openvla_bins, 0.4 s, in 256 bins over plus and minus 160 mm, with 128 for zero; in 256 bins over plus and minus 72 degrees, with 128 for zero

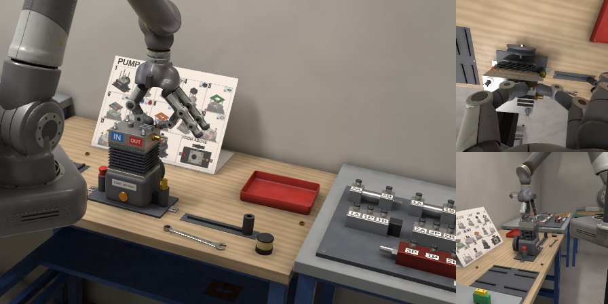R -189 -68 1671, -8 92 39, 96 18 -21, 13, tips 0 -19 157, 30 125 157, 0 18 161, -30 125 157. Base. Camera 1596, 9 -92 -39

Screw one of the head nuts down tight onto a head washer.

128 128 128 128 128 128 0 128 143 117 128 122 133 128 102 107 128 123 132 128 128 128
